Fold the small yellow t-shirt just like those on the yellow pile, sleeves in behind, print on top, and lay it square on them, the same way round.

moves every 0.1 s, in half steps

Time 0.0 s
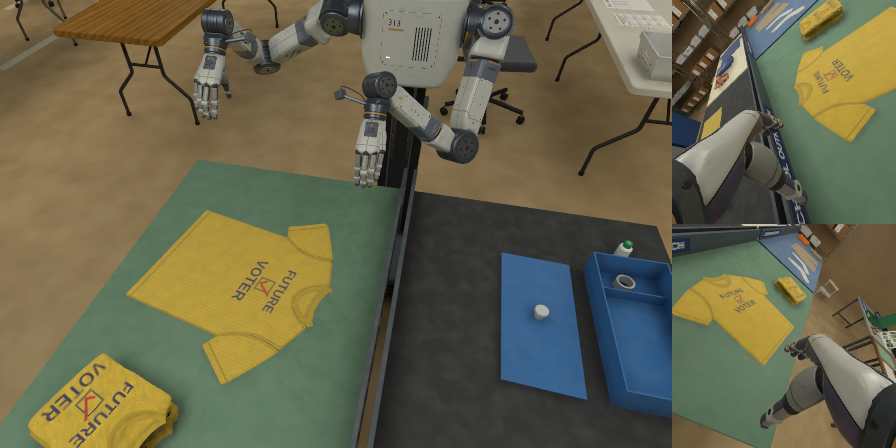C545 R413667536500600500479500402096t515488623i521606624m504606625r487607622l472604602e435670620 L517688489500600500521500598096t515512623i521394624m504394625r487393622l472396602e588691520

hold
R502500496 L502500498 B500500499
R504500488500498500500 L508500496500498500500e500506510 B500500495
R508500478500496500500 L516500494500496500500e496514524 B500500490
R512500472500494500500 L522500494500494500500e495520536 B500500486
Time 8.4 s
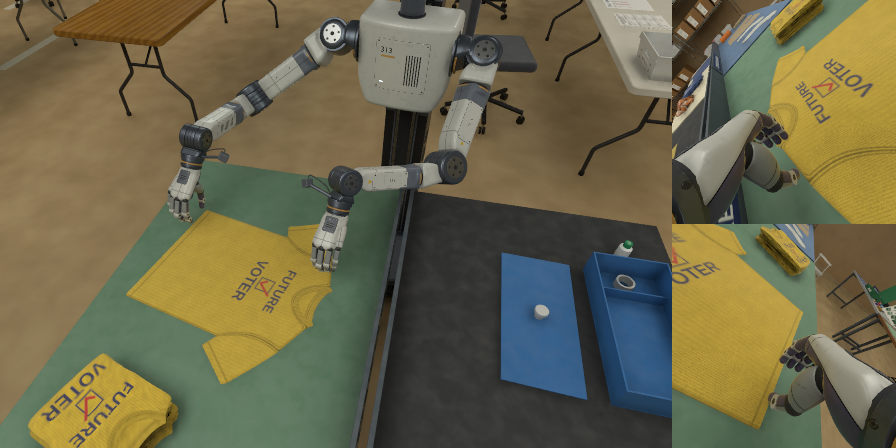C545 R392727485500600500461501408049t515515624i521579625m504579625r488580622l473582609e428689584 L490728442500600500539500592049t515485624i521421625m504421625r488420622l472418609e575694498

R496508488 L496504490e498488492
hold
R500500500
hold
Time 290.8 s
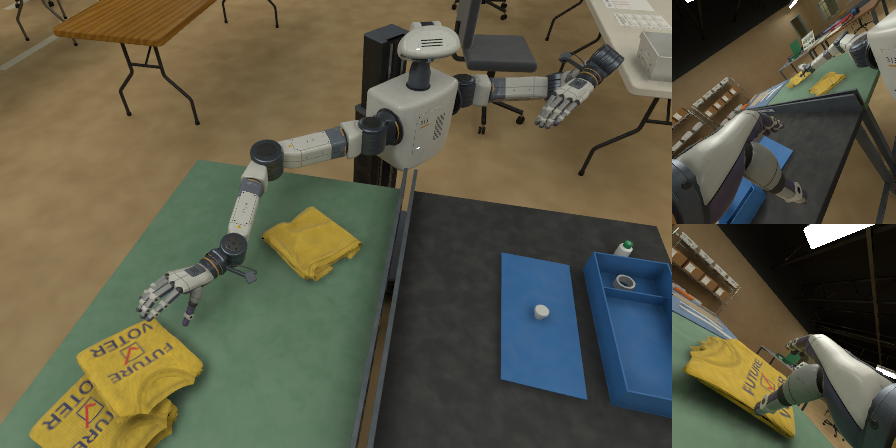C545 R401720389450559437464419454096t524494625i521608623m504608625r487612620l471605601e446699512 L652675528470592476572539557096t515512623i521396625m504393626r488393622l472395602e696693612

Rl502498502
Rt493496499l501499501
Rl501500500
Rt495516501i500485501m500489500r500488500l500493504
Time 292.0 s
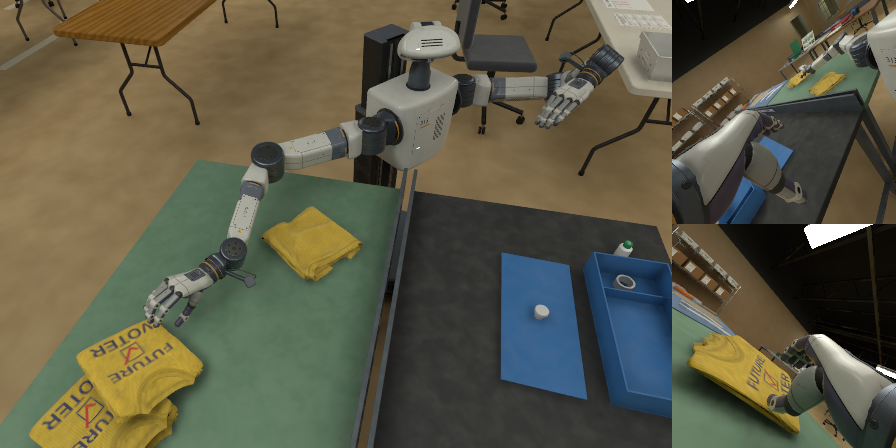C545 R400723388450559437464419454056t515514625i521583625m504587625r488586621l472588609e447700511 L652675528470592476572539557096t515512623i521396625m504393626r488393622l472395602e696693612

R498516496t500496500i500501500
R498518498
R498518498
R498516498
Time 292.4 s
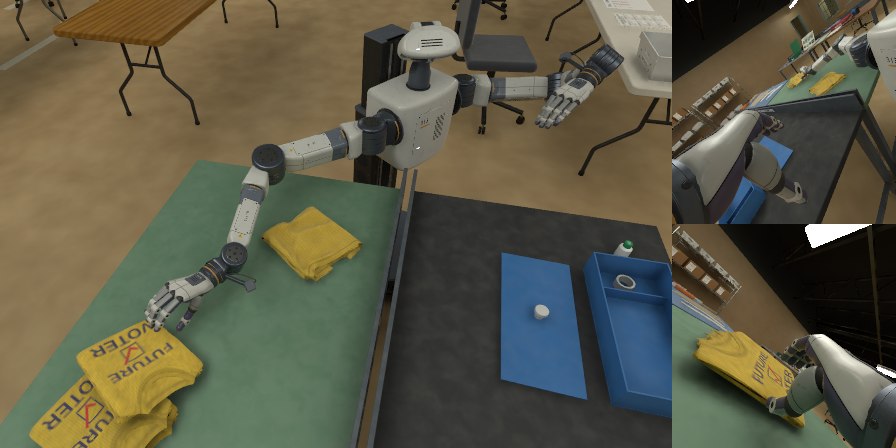C545 R400726388450559437464419454062t515509625i521585625m504586625r488586621l472588609e448701510 L652675528470592476572539557096t515512623i521396625m504393626r488393622l472395602e696693612

R498514498
R500512500
R500510500
R500508498
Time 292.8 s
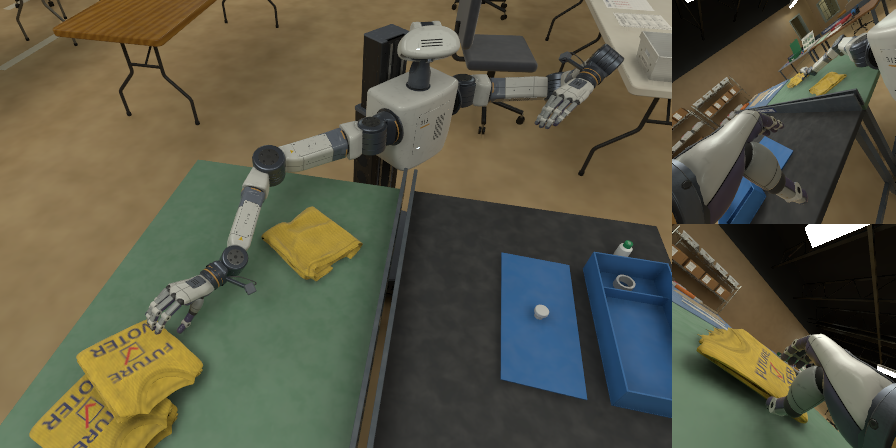C545 R400729388450559437464419454062t515509625i521585625m504586625r488586621l472588609e448702509 L652675528470592476572539557096t515512623i521396625m504393626r488393622l472395602e696693612

R500508498
R500506500
hold
hold
hold
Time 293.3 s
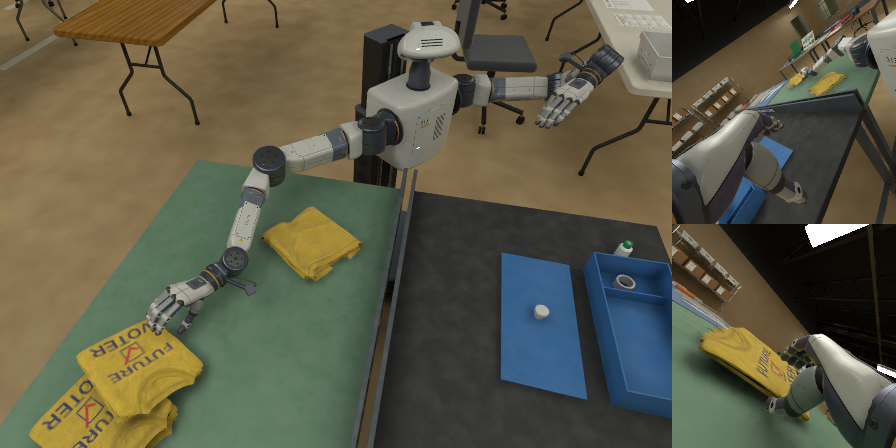C545 R400730388450559437464419454062t515509625i521585625m504586625r488586621l472588609e448702508 L652675528470592476572539557096t515512623i521396625m504393626r488393622l472395602e696693612

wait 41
R500500498
R498502496
R498502496
R496502496
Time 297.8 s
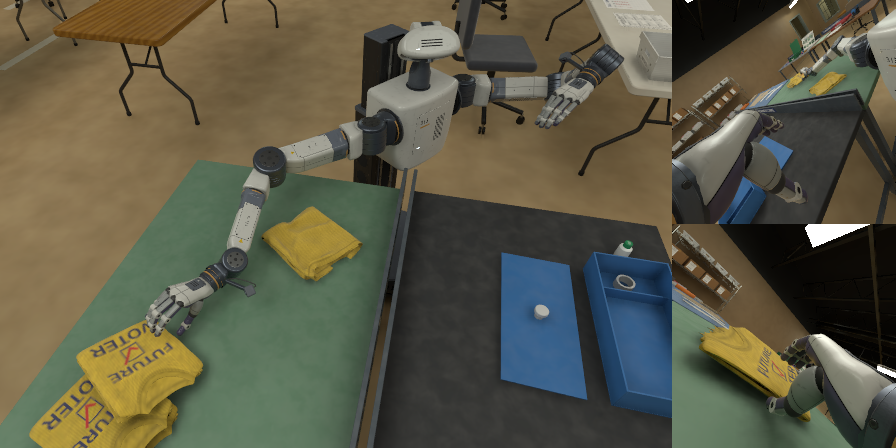C545 R399730387450559437464419454062t515509625i521585625m504586625r488586621l472588609e449702508 L652675528470592476572539557096t515512623i521396625m504393626r488393622l472395602e696693612

R496502496
R496502494
R496500494
R494500492
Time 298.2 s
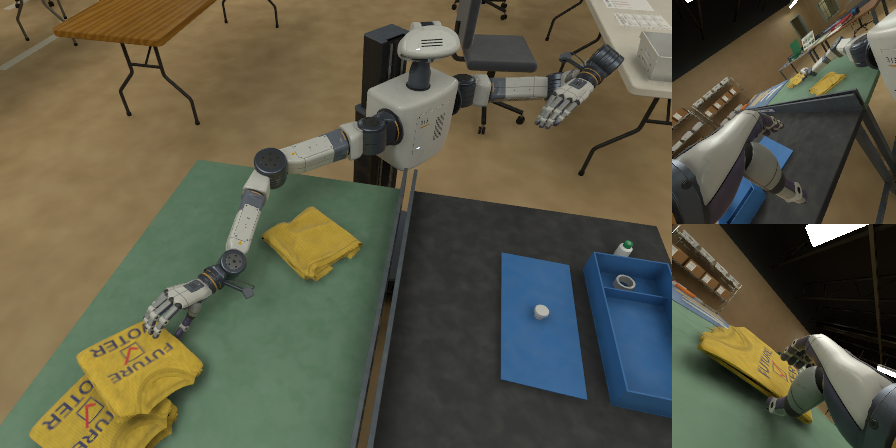C545 R399730386450559437464419454062t515509625i521585625m504586625r488586621l472588609e449702506 L652675528470592476572539557096t515512623i521396625m504393626r488393622l472395602e696693612

R494498492
R494498490
R492496490
R492492490
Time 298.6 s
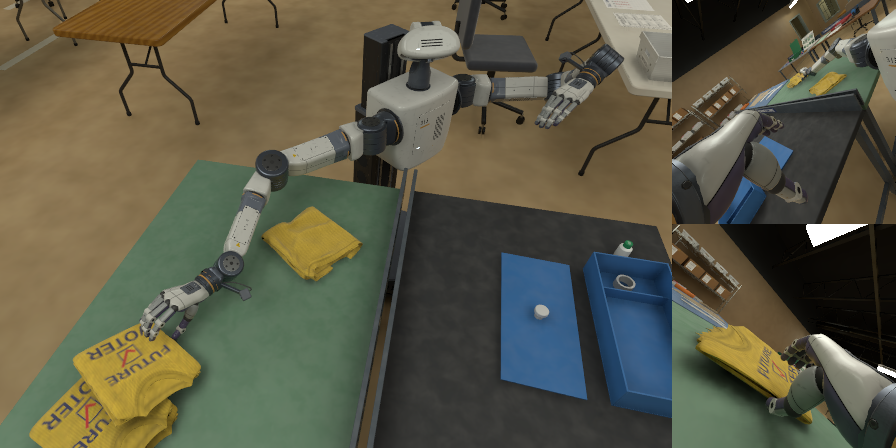C545 R397730384450559437464419454063t515508625i521585625m504586625r488586621l472588609e451702504 L652675528470592476572539557096t515512623i521396625m504393626r488393622l472395602e696693612

R492490490
R492490490
R492490490
R494488490
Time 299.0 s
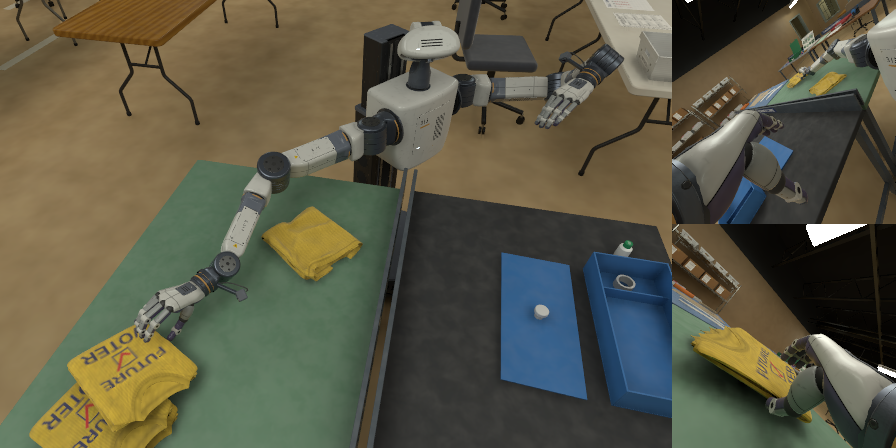C545 R395728382450559437464419454063t515508625i521585625m504586625r488586621l472588609e452702501 L652675528470592476572539557096t515512623i521396625m504393626r488393622l472395602e696693612

R494488488
R492488490
R492490490
R494490490
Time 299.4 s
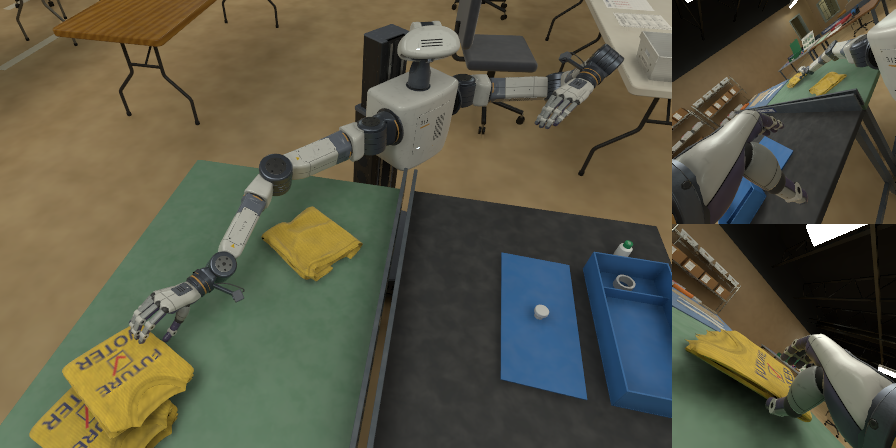C545 R394725380450559437464419454063t515508625i521585625m504586625r488586621l472588609e454702498 L652675528470592476572539557096t515512623i521396625m504393626r488393622l472395602e696693612

R494490492
R494490494t500501499
R496492492
R496494492
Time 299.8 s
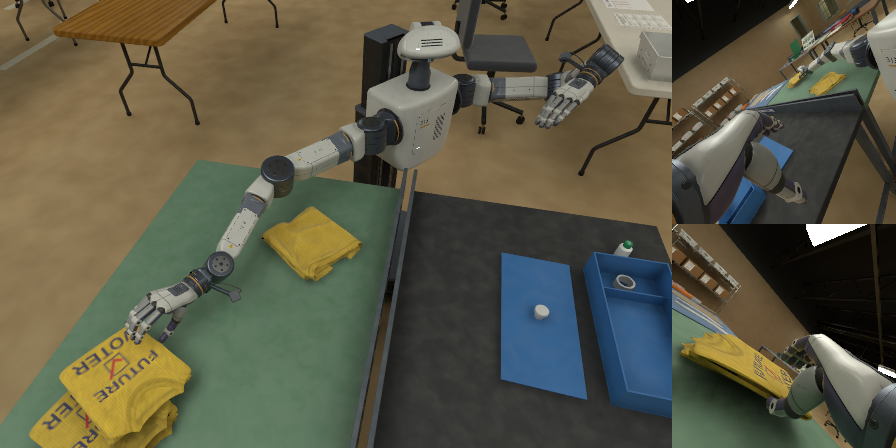C545 R393724378450559437464419454062t515508624i521585625m504586625r488586621l472588609e456702496 L652675528470592476572539557096t515512623i521396625m504393626r488393622l472395602e696693612

R496496494
R496494496
R496494496t500500501
R498496496
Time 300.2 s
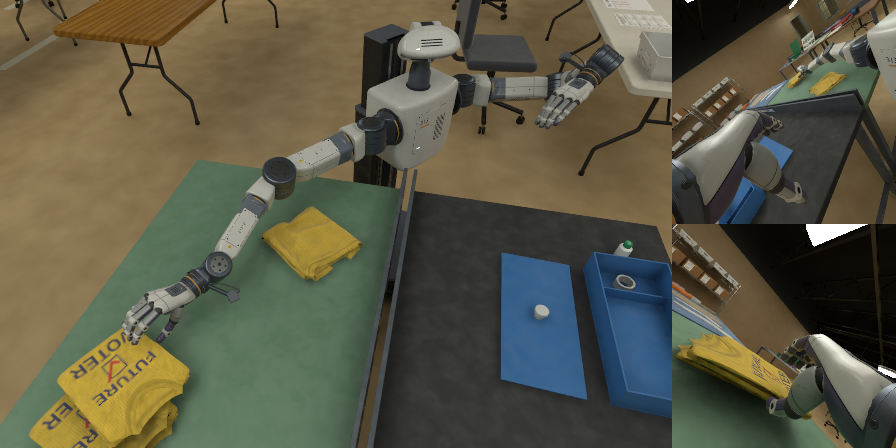C545 R392722377450559437464419454062t515508624i521585625m504586625r487586621l472588609e457701494 L652675528470592476572539557096t515512623i521396625m504393626r488393622l472395602e696693612

R498498496
R498498498
hold
hold
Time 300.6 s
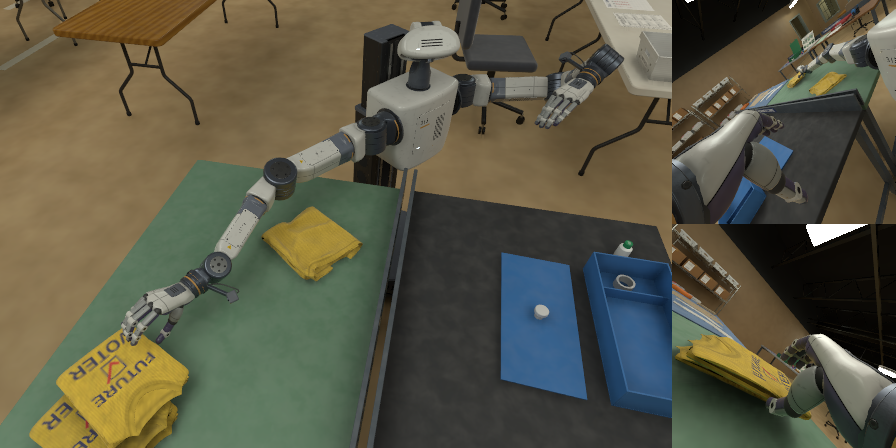C545 R392722377450559437464419454062t515508625i521585625m504586625r488586621l472588609e457701493 L652675528470592476572539557096t515512623i521396625m504393626r488393622l472395602e696693612

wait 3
Rt501501500
R502502502
R504502504
R504504506
R502504504t500499500
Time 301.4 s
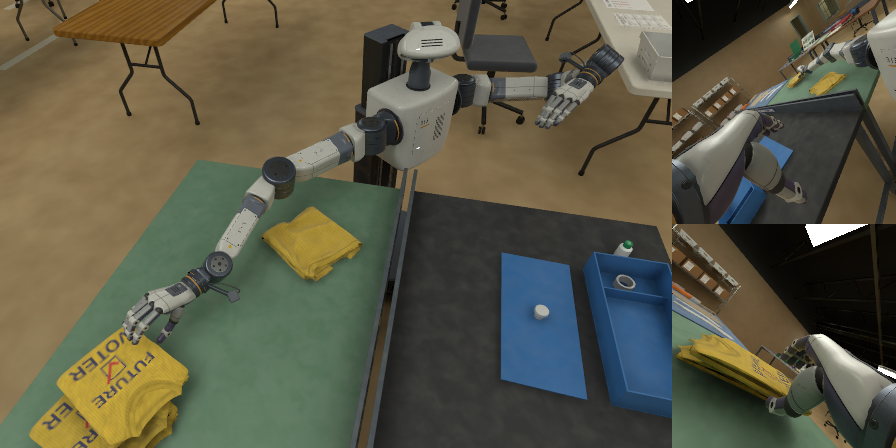C545 R392723378450559437464419454062t516509625i521585625m504586625r488586621l472588609e456701495 L652675528470592476572539557096t515512623i521396625m504393626r488393622l472395602e696693612

R502506502
R502508500
R502510502498500500500
R500512502
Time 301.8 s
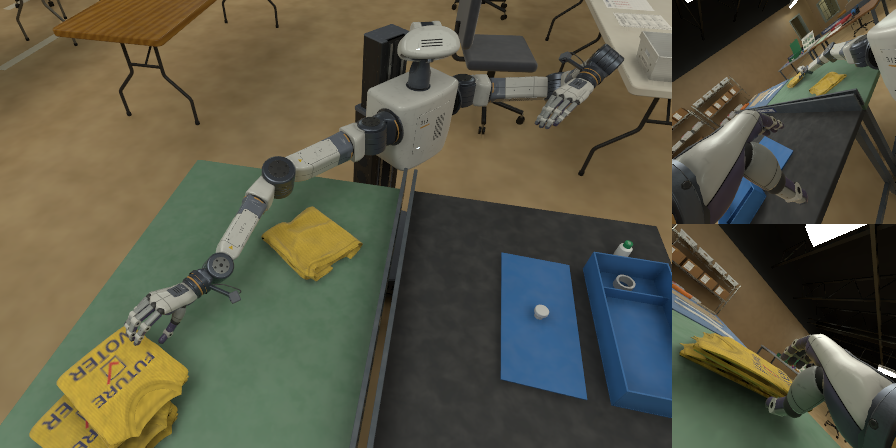C545 R393724378450558436464419454062t515508625i521585625m504586625r488586621l472588609e456702495 L652675528470592476572539557096t515512623i521396625m504393626r488393622l472395602e696693612

R500514500
R500516500498500502500
R502516500
R498514498
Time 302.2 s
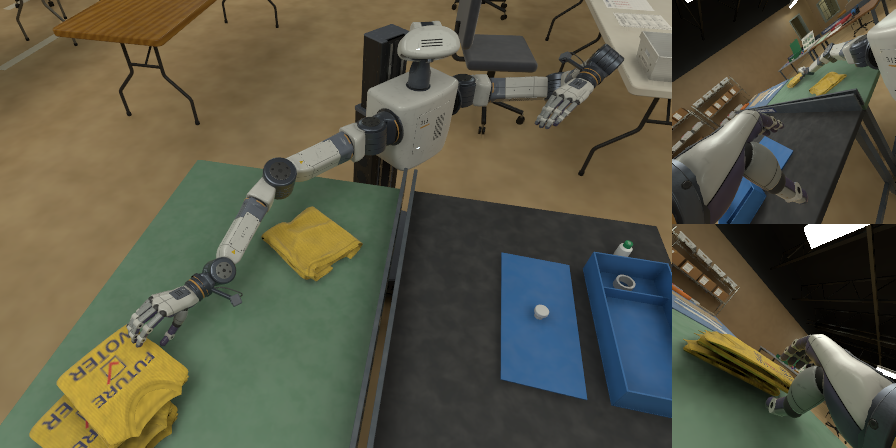C545 R393727378449557436465418455062t515508625i521585625m504586625r488586621l472588609e457702494 L652675528470592476572539557096t515512623i521396625m504393626r488393622l472395602e696693612

R496512494498500502500
R492508492
R494504490
R492502492
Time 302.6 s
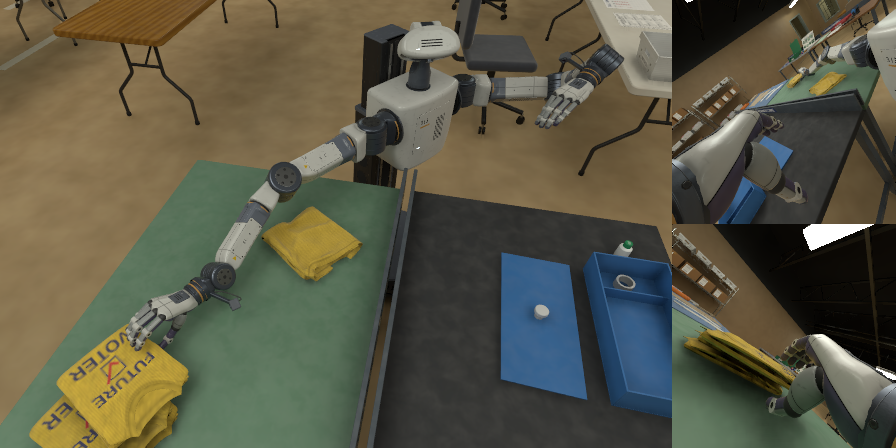C545 R392729377449556435465417456062t515508625i521585625m504586625r487586621l472588609e460702490 L652675528470592476572539557096t515512623i521396625m504393626r488393622l472395602e696693612

R494500492
R494500492
R494500492
R494500492498500502500
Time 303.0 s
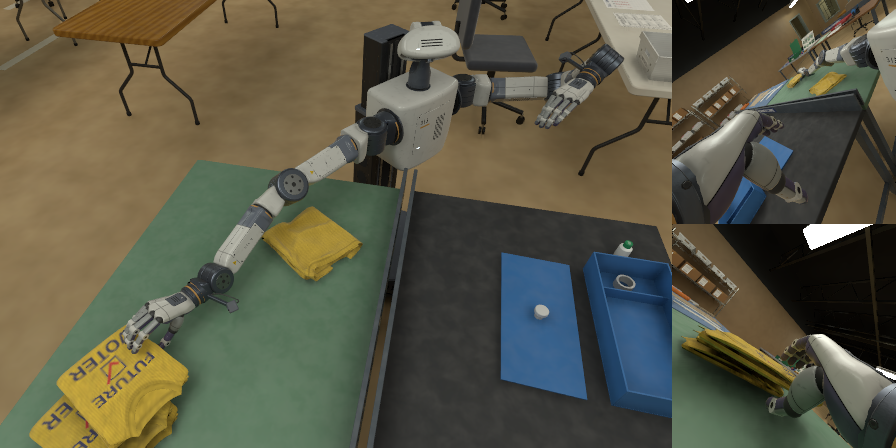C545 R390729375449556435465417456062t515508625i521585625m504586625r487586621l472588609e465703485 L652675528470592476572539557096t515512623i521396625m504393626r488393622l472395602e696693612

R496500494
R498500494
R496500496
hold
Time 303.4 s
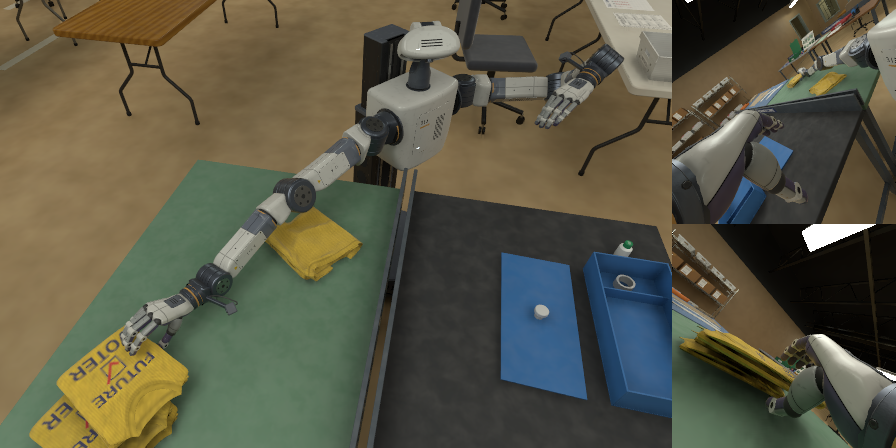C545 R390729374449555434466416457062t515508625i521585625m504586625r487586621l472588609e469707481 L652676528470592476572539557096t515512623i521396625m504393626r488393622l472395602e696693611

hold
hold
hold
hold
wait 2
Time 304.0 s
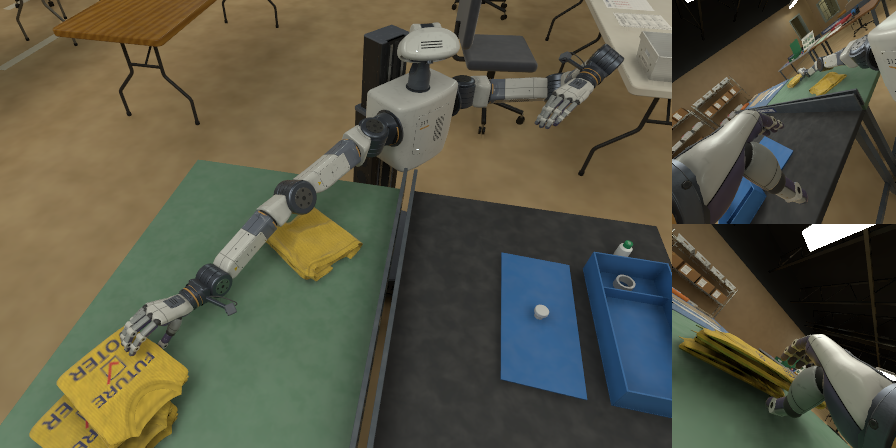C545 R389729374448555434466416457062t515508625i521585625m504586625r487586621l472588609e469708481 L652675528470592476572539557096t515512623i521396625m504393626r488393622l472395602e696694611

Re504506500
hold
hold
R500502500
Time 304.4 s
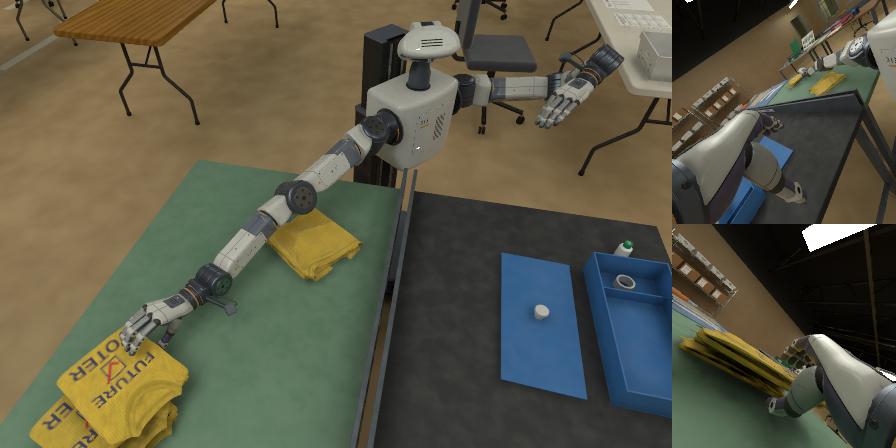C545 R389729374448555434466416457062t515508625i521585625m504586625r487586621l472588609e469709481 L652675528470592476572539557096t515512623i521396625m504393626r488393622l472395602e696693612

hold
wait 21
Rt500502500i500498500m500498500r500497500l500499500
Rt500505500i500495500m500495500r500495500l500496500
Rm500495500r500495500
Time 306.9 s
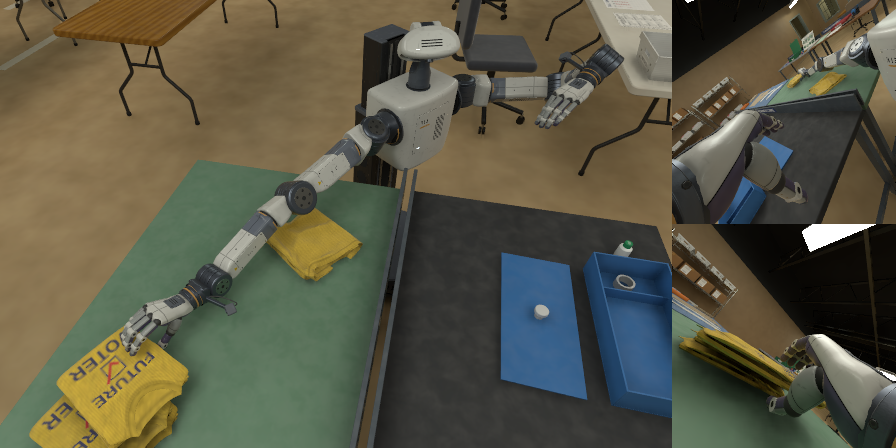C545 R389729374448555434466416457059t516510625i521583625m504584625r488584621l472586610e469709481 L652675528470592476572539557096t515512623i521396625m504393626r488393622l472395602e696693611

Rt499504500i500495500m500495500r500495500l500496500
Rt499504500i500495500m500495500r500495500l500496500
Rt500504500i500495500m500495500r500495500
Rt500504500i500495500m500495500r500495500l500497500
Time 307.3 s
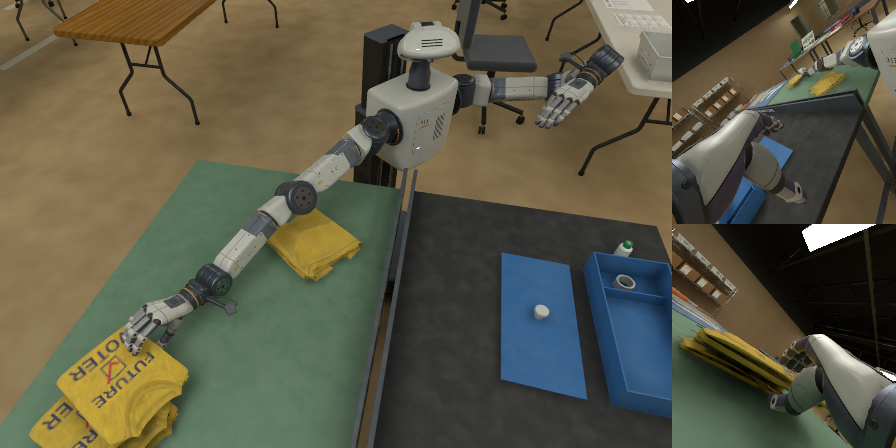C545 R389729374448555434466416457046t515515625i521576625m504577625r488577621l472581610e469709481 L652675528470592476572539557096t515512623i521396625m504393626r488393622l472395602e696693611

Rt500504500i500495500m500495500r500495500l500497500
Rt500504500i500495500m500495500r500495500l500497500
Rt500504500i500495500m500495500r500495500l500497500
Rt500505500i500495500m500495500r500495500l500497500
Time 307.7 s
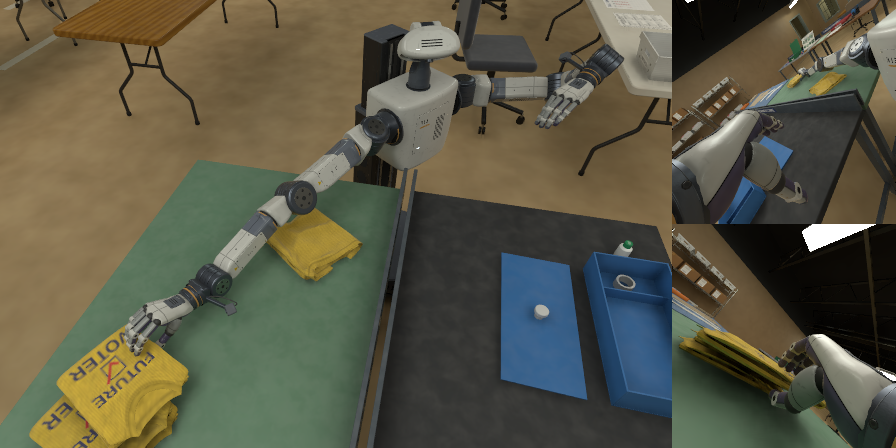C545 R389729374448555434466416457035t515520625i521570625m504571625r488571621l472577610e469709481 L652675528470592476572539557096t515512623i521396625m504393626r488393622l472395602e696693611

Rt500505500i500495500m500495500r500496500l500497500
Rt500505500i500495500m500495500r500496500l500496500
Rt500505500i500494500m500495500r500496500l500496500
Rt500504499i500497499m500499499r500494500l500489500
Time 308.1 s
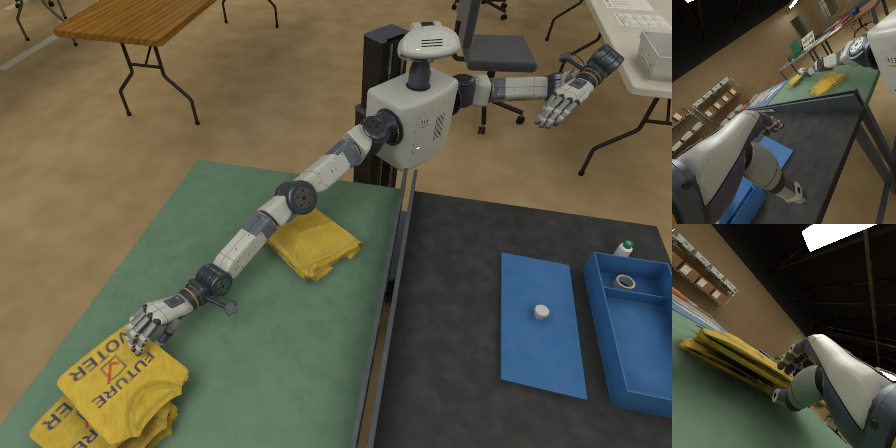C545 R389729374448555434466416457028t515523625i521566626m504567626r488566621l472572610e469709481 L653675528470592476572539557096t515512623i521396625m504393626r488393622l472395602e696693611

Rt501511497i500495498m500497498
Rt501517495i500492497m500496498
hold
Ri499491498m500494499r500497499
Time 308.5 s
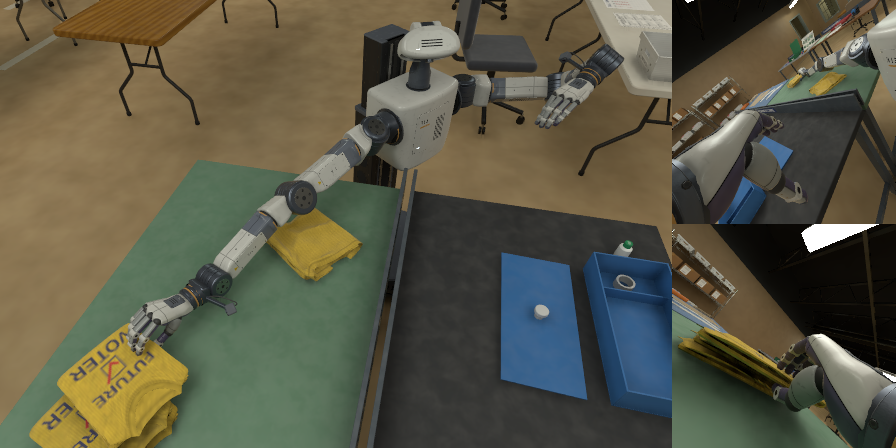C545 R389729374448554434466416457021t515530623i521565625m504566625r487564622l472564610e469709481 L653675528470592476572539557096t515512623i521396625m504393626r488393622l472395602e696693611

Rt501511498m500494498r500496499
Ri499490497m500493498l500499500
Rt501511498l500498500
Ri500490497r501497499
hold
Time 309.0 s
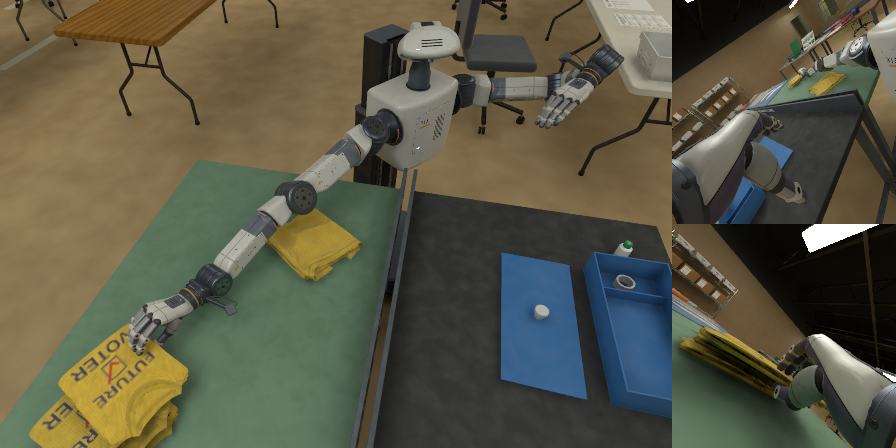C545 R389729374448554434467416457019t515530623i521564625m504565625r487562621l472562610e469709481 L652675528470592476572539557096t515512623i521396625m504393626r488393622l472395602e696693611

hold
hold
hold
Rt500511497m501494498l500499500
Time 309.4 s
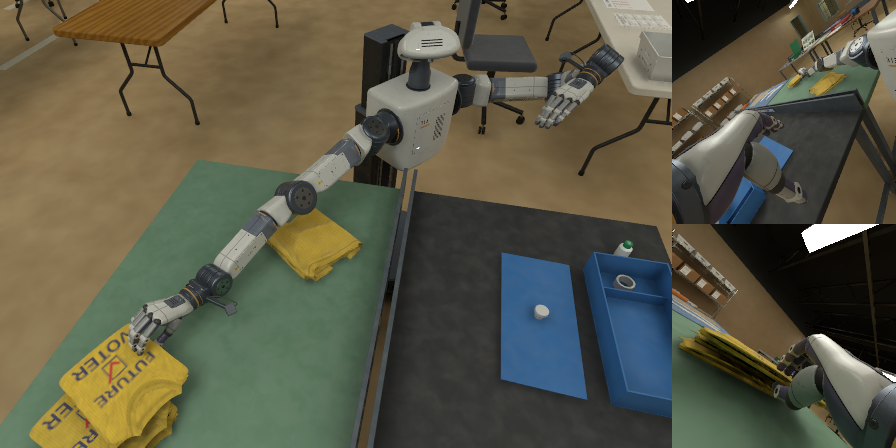C545 R389729374448554434466416457017t516531623i521563625m504564625r488561621l472562610e469709481 L652675528470592476572539557096t515512623i521396625m504393626r488393622l472395602e696693611

hold
hold
hold
R500502500502500498500
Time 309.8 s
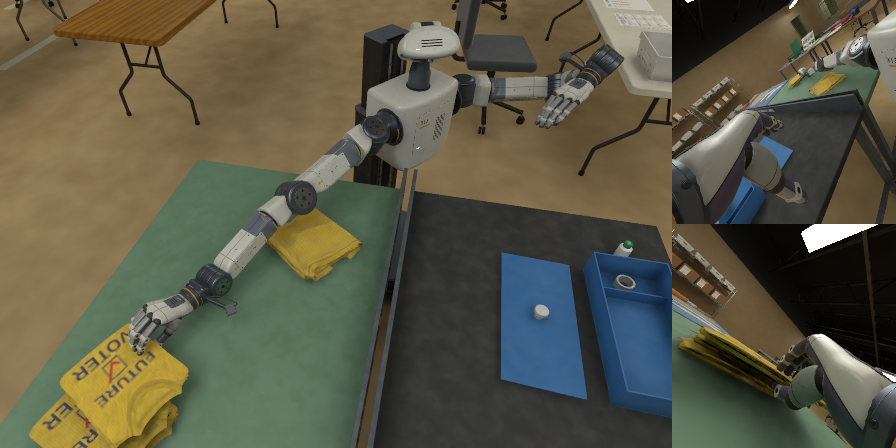C545 R389729374448554434466416457016t516532623i521562625m504564625r488561621l472561610e469709481 L652675528470592476572539557096t515512623i521396625m504393626r488393622l472395602e696693611

hold
R500500500
R502498500500500500500
R502496502498500500500
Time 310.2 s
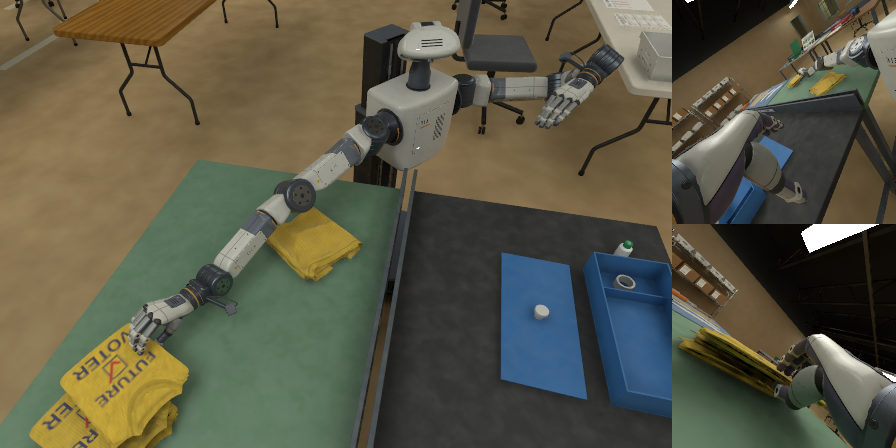C545 R390729374448554434466416458015t516532623i521562625m505563625r488560621l472561610e468708482 L652675528470592476572539557096t515512623i521396625m504393626r488393622l472395602e696693611

R502494504498500502500
R502490504498500502500
R504488504496500502500
R504486506494500504500i500491498m500495498l501499500
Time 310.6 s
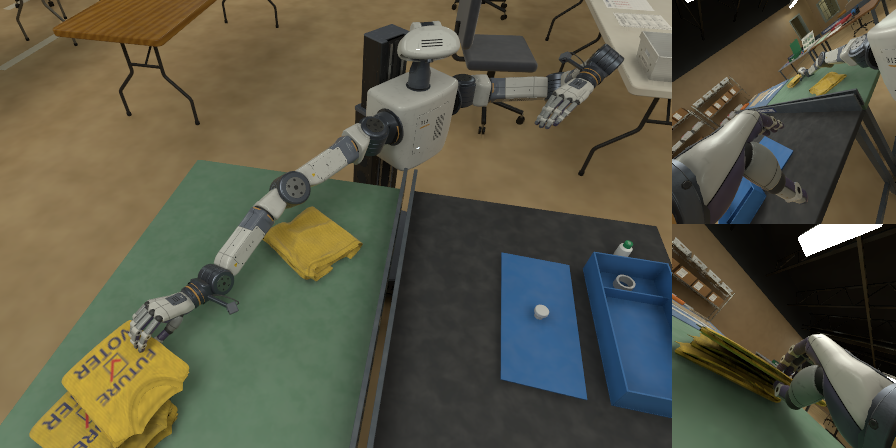C545 R390727375446551433468414460013t515533623i521561624m505562624r488560621l472561610e465704485 L652675528470592476572539557096t515512623i521396625m504393626r488393622l472395602e696693611

R506486510492498506500
R508484512492498506500
R510482514492500506500t501510498m500496499l500499500
R510480514492500506500i499492497
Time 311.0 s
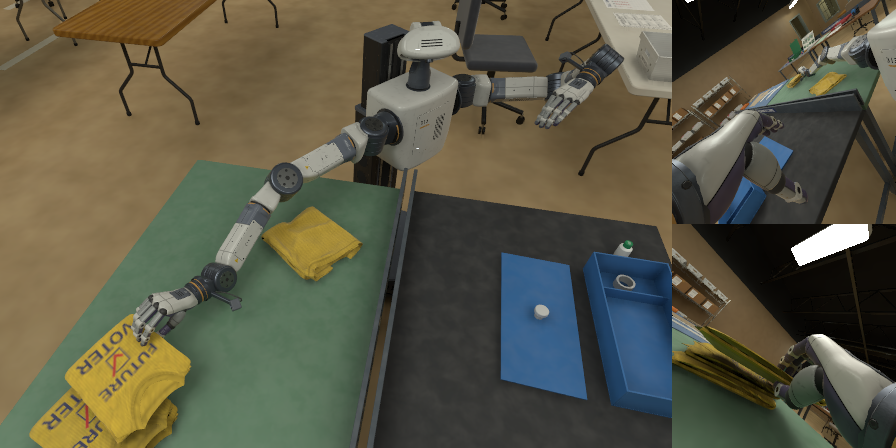C545 R392723377444545430472411465012t515533623i521560625m505561624r488560621l473559610e460702490 L652675528470592476572539557096t515512623i521396625m504393626r488393622l472395602e696693611

R512482516492500506500t501511497l500499500
R512484516492500504500i499491497m500495499l500498500
R512484518494500504500t501511497
R510484518494500506500
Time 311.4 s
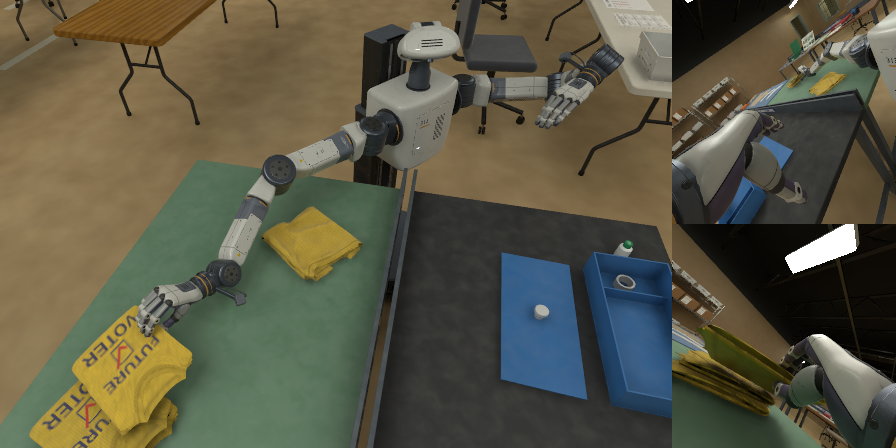C545 R394719381443540428475408469012t515533623i521560625m504560625r488560621l472558610e456700496 L652675528470592476572539557096t515512623i521396625m504393626r488393622l472395602e696693611

R510488516494498504500i500491497
R510490514494498504500
R508492512
R506494510496500502500
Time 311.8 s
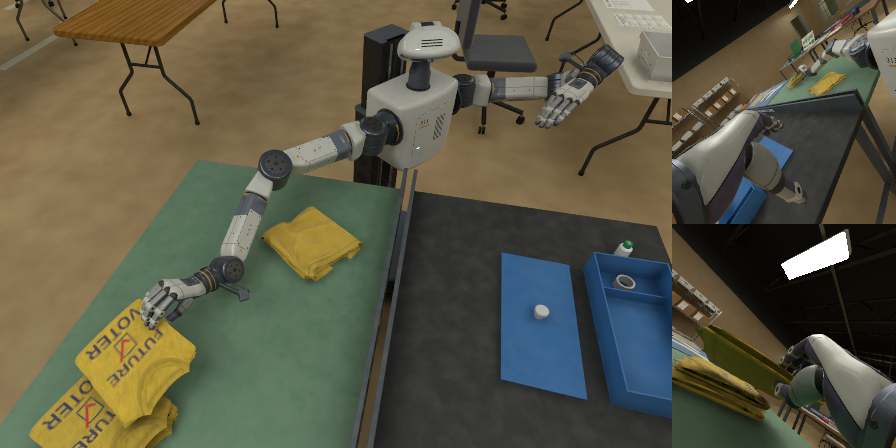C545 R396717383442536427478407472012t515533623i521559625m504560625r488560621l473558610e453699500 L652675528470592476572539557096t515512623i521396625m504393626r488393622l472395602e696693611

R506496508496500502500
R504496506
hold
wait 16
Rm500495497l500498499
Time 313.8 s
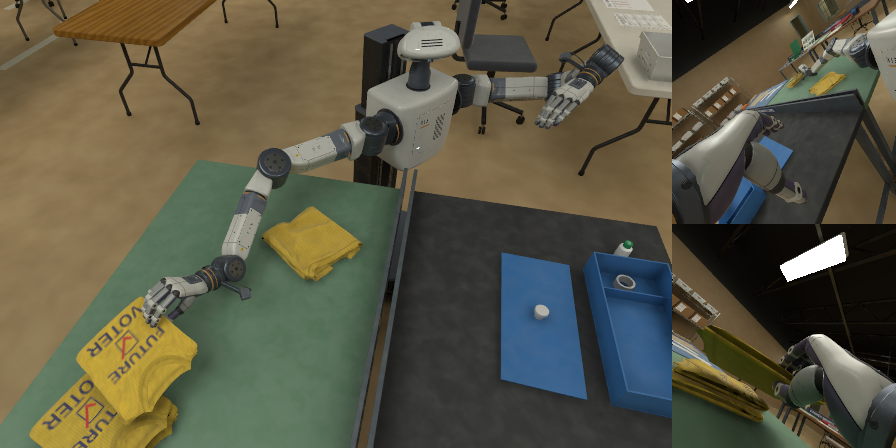C545 R397717384442534426479406473012t515533623i521559625m504560625r488560621l473558610e452698501 L652675528470592476572539557096t515512623i521396625m504393626r488393622l472395602e696693611

hold
hold
hold
hold
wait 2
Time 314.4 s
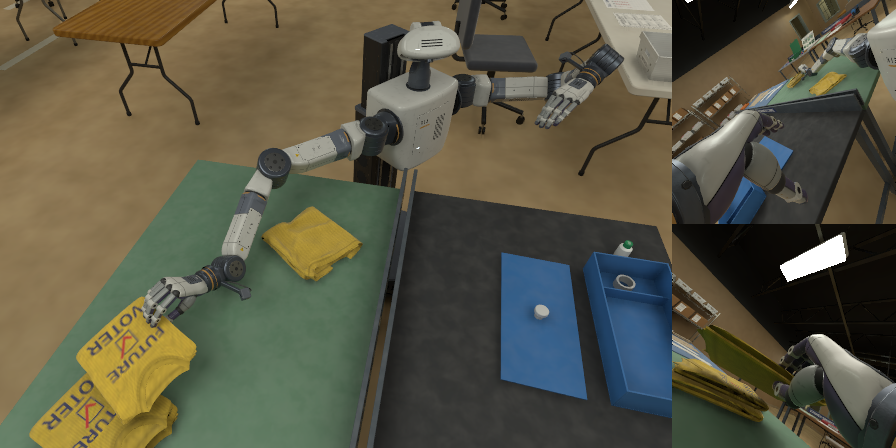C545 R397717384442534426479406473011t515533623i521559625m504560624r488560621l473556609e452698501 L652675528470592476572539557096t515512623i521396625m504393626r488393622l472395602e696693611

R502498506
R504498512
R506496516498500502500
R508496518
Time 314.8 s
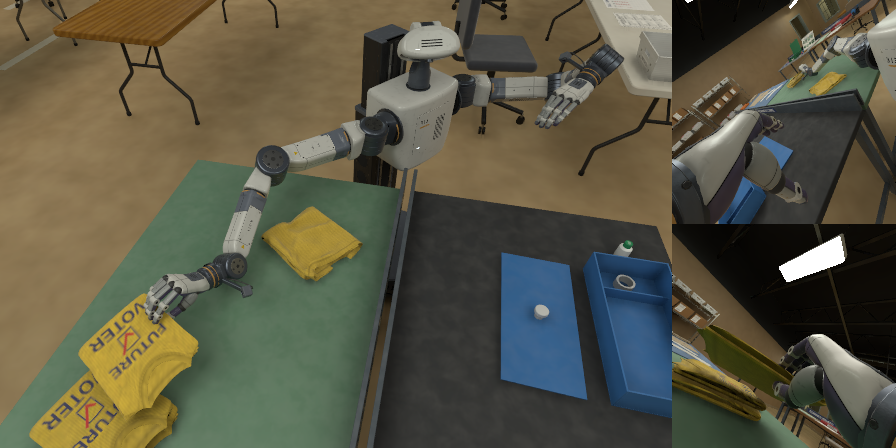C545 R397716386442534426479406473011t515533623i521559625m504559624r488560621l473556609e451698503 L652675528470592476572539557096t515512623i521396625m504393626r488393622l472395602e696693611

R510496522498500502500
R510496526
R510494530498500502500e483500534
R512494532
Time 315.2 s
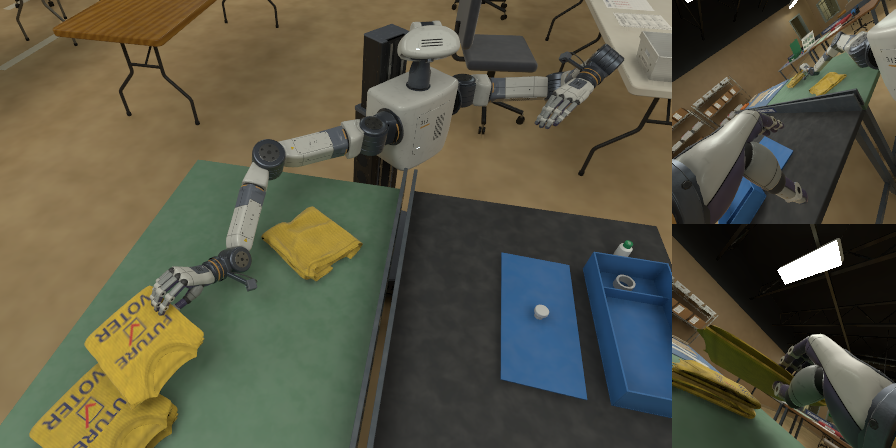C545 R400715392441532426480405475011t515533623i521559625m504559624r488560621l473556609e448697509 L652675528470592476572539557096t515512623i521396625m504393626r488393622l472395602e696693612

R515496538496500502500
R517496542
R515496548496500502500
R515496552t501512497l501499500
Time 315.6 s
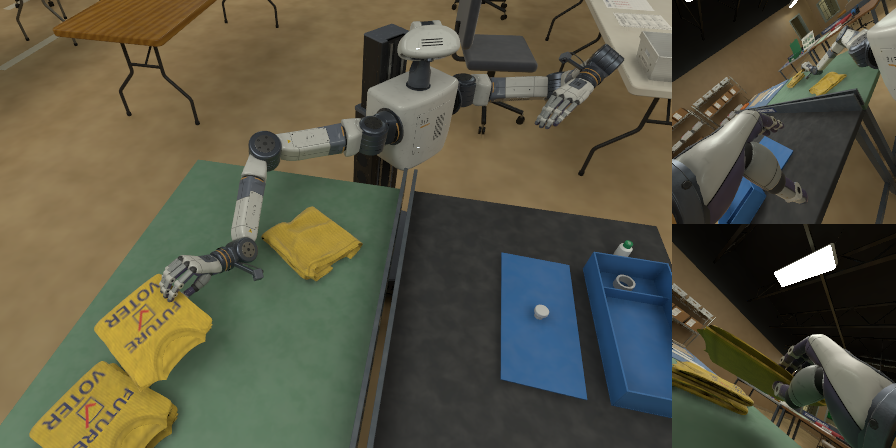C545 R403715400441530425481405476011t515533623i521559625m504559624r488560621l473556609e444695518 L652676528470592476572539557096t515512623i521396625m504393626r488393622l472395602e696693612

R513498556498498502500
R513498558
R513498560
R513498558
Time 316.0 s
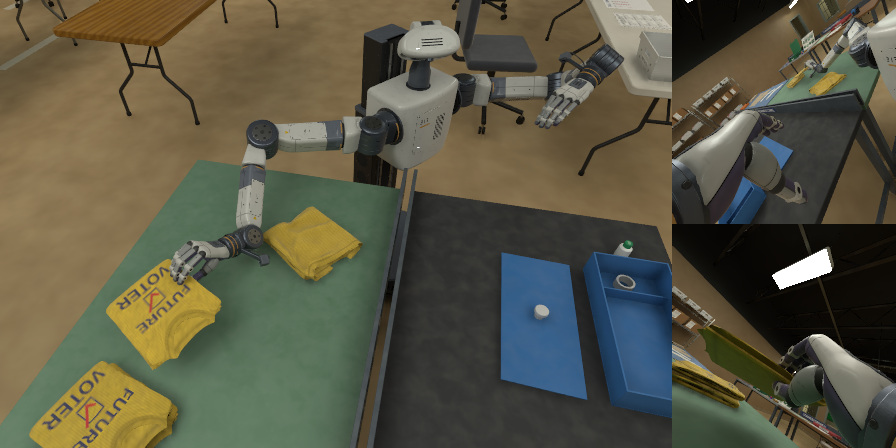C545 R406714413441529425482404477011t516533624i521559625m504559624r488560621l473556609e442693530 L652675528470592476572539557096t515512623i521396625m504393626r488393622l472395602e696693612

R513498560
R511498558500498500500
R511498554
R509500550
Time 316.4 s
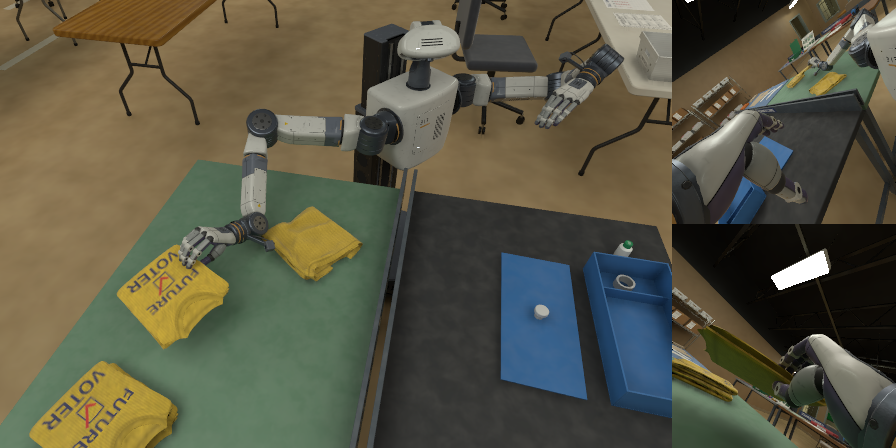C545 R408714423441529424482404477011t516533624i521559625m504559624r488560621l473556609e441691541 L652675528470592476572539557096t515512623i521396625m504393626r488393622l472395602e696693612

R507500546
R505500542
R505498536
R504498532
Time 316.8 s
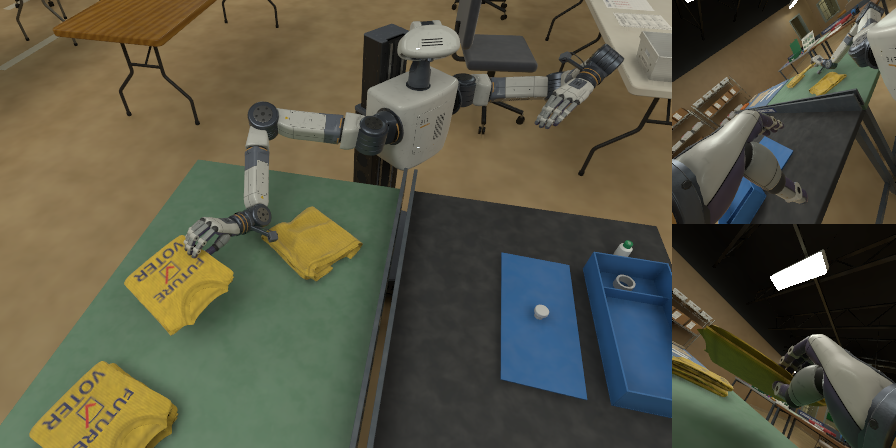C545 R409714433441529424482404477011t516533624i521559625m504559624r488560621l473556609e441689549 L652675528470592476572539557096t515512623i521396625m504393626r488393622l472395602e696693612

R504500528e504486522
R504500524500498500500e504486518
R504500520e502496520
R502498516e502496516
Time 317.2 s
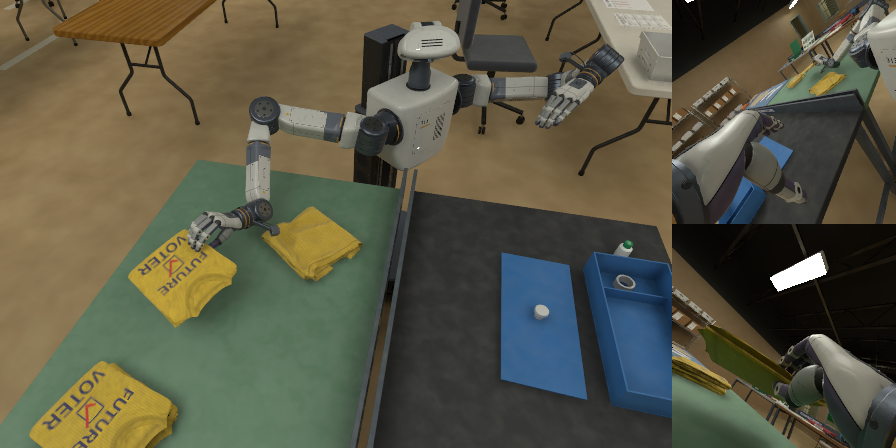C545 R410714438442529424483404477011t516533624i521559625m504559624r488560621l473556609e441687554 L652675528470592476572539557096t515512623i521396625m504393626r488393622l472395602e696693611

R500500510e500502508
Re500500502
R500500500
hold
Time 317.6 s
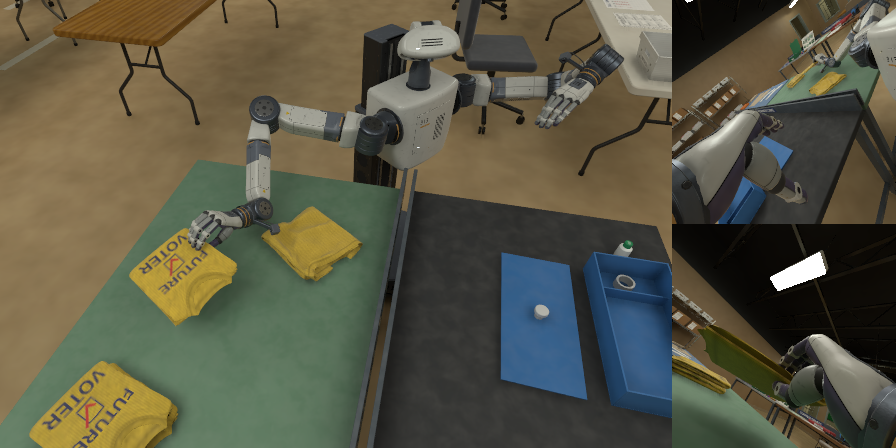C545 R410714438442529424482404476011t516533624i521559625m504559624r488560621l473556609e442687555 L652676528470592476572539557096t515512623i521396625m504393626r488393622l472395602e696693612

hold
Ri499491497m500496499l499499500
hold
hold
hold
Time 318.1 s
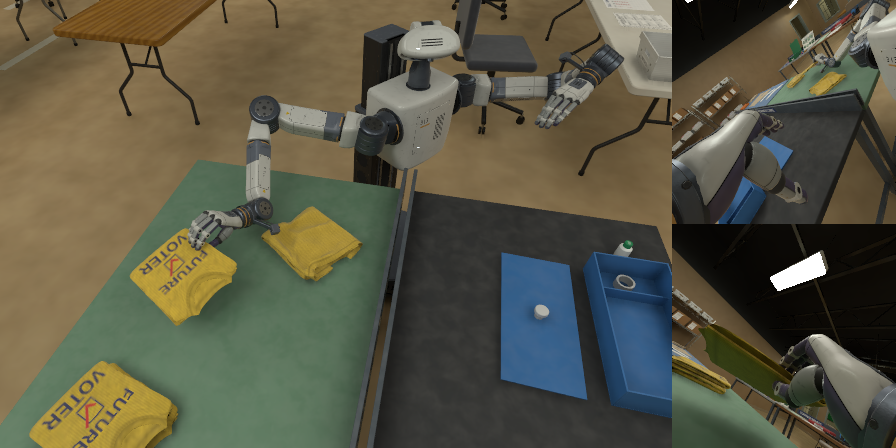C545 R410714438442529424482404476011t516533624i521560625m504560625r488560621l472556609e442687555 L652675528470592476572539557096t515512623i521396625m504393626r488393622l472395602e696693612

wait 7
Rt500512497i500490497m500495498l501499499
hold
hold
hold
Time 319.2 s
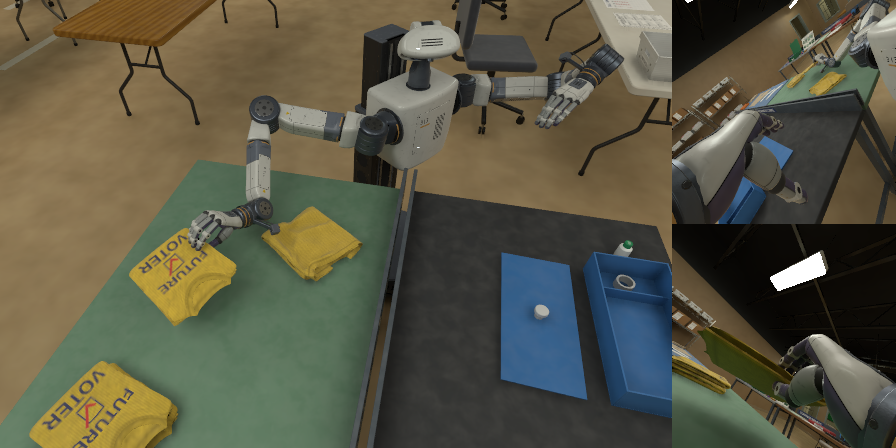C545 R410714438442529424482404476011t515532624i521559625m504559625r488560621l473556609e442687555 L652675528470592476572539557096t515512623i521396625m504393626r488393622l472395602e696693612

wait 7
R500502502500500498500
R500506502502500498500
R498510502504500496500
R498512502506500496500t500513496l499500500
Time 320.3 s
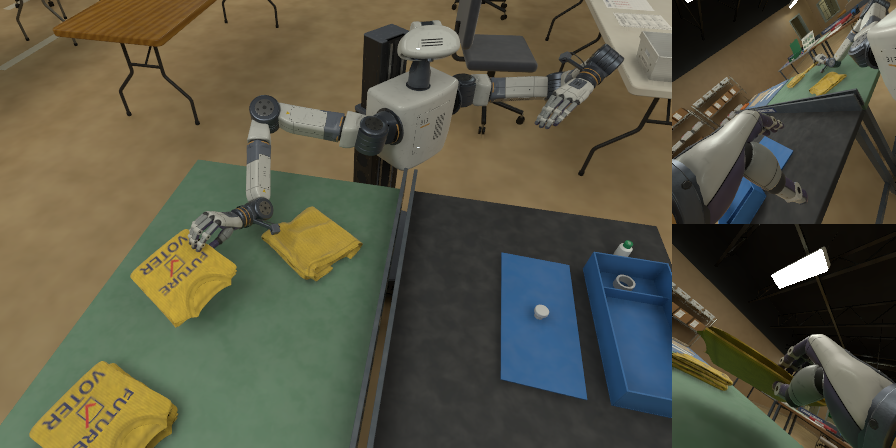C545 R410715439443531424481405475011t515532624i521559625m504559625r488560621l473556609e442687555 L652675528470592476572539557096t515512623i521396625m504393626r488393622l472395602e696693612

R498516504506500494500
R500520504508500494500
R500522504510500492500
R498522504510500492500
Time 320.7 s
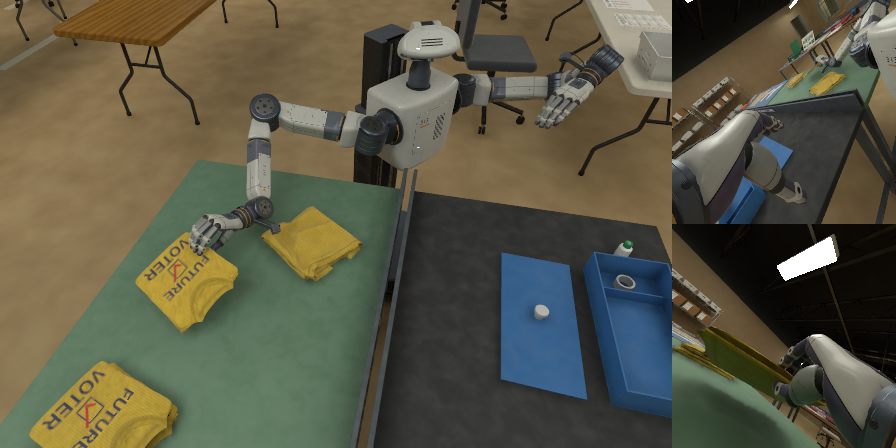C545 R410720440445540427476408469011t515533624i521559625m504559625r488560621l472557609e442685555 L652675528470592476572539557096t515512623i521396625m504393626r488393622l472395602e696693612

R498522504510500494500
R498522504510500494500
R500518504508500494500
R500514504508500494500
